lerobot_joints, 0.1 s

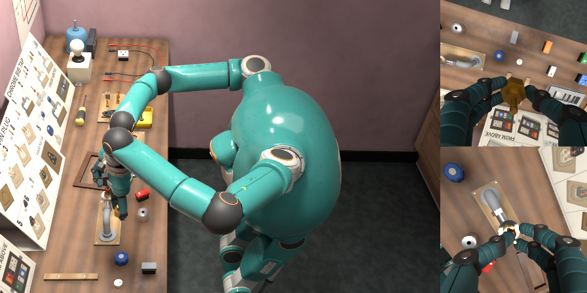R joints 96 22 -62 80 -109 93 -80, 519 73 172, 23 6 -97, 89 -42 19, 1, tips 0 -7 145, 12 15 147, -12 7 146. L joints 112 82 -80 100 -70 96 146, 458 297 302, 1 0 -100, -21 98 0, 22, tips 0 22 145, 12 -17 146, -12 -18 146. Torso joints 467. Base. Camera 362 1263 1381, -11 -74 -66, -99 8 8
{"right_j1.pos": 96.3, "right_j2.pos": 21.5, "right_j3.pos": -62.4, "right_j4.pos": 79.7, "right_j5.pos": -109.3, "right_j6.pos": 92.5, "right_j7.pos": -80.2, "right_grip.pos": 1, "right_thumb_x.pos": 0.0, "right_thumb_y.pos": -7.2, "right_thumb_z.pos": 145.1, "right_index_x.pos": 11.5, "right_index_y.pos": 14.9, "right_index_z.pos": 146.6, "right_middle_x.pos": -11.5, "right_middle_y.pos": 7.5, "right_middle_z.pos": 145.9, "left_j1.pos": 111.7, "left_j2.pos": 81.6, "left_j3.pos": -80.1, "left_j4.pos": 100.1, "left_j5.pos": -69.9, "left_j6.pos": 95.9, "left_j7.pos": 145.6, "left_grip.pos": 17, "left_thumb_x.pos": 0.0, "left_thumb_y.pos": 22.0, "left_thumb_z.pos": 145.1, "left_index_x.pos": 11.5, "left_index_y.pos": -16.6, "left_index_z.pos": 146.0, "left_middle_x.pos": -11.5, "left_middle_y.pos": -17.7, "left_middle_z.pos": 146.3, "t1.pos": 466.6, "forward.pos": 0.0, "left.pos": 0.0, "turn_left.pos": 0.0}

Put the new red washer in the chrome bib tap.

{"right_j1.pos": 96.0, "right_j2.pos": 21.6, "right_j3.pos": -62.6, "right_j4.pos": 79.9, "right_j5.pos": -109.5, "right_j6.pos": 92.2, "right_j7.pos": -80.1, "right_grip.pos": 0, "right_thumb_x.pos": 0.0, "right_thumb_y.pos": -1.4, "right_thumb_z.pos": 142.7, "right_index_x.pos": 11.5, "right_index_y.pos": 14.7, "right_index_z.pos": 146.8, "right_middle_x.pos": -11.5, "right_middle_y.pos": -1.1, "right_middle_z.pos": 142.3, "left_j1.pos": 111.7, "left_j2.pos": 81.5, "left_j3.pos": -80.0, "left_j4.pos": 100.1, "left_j5.pos": -69.9, "left_j6.pos": 95.9, "left_j7.pos": 145.6, "left_grip.pos": 6, "left_thumb_x.pos": 0.0, "left_thumb_y.pos": 4.1, "left_thumb_z.pos": 138.2, "left_index_x.pos": 11.5, "left_index_y.pos": -3.9, "left_index_z.pos": 141.1, "left_middle_x.pos": -11.5, "left_middle_y.pos": -0.9, "left_middle_z.pos": 139.5, "t1.pos": 466.6, "forward.pos": 0.0, "left.pos": -0.2, "turn_left.pos": 0.0}
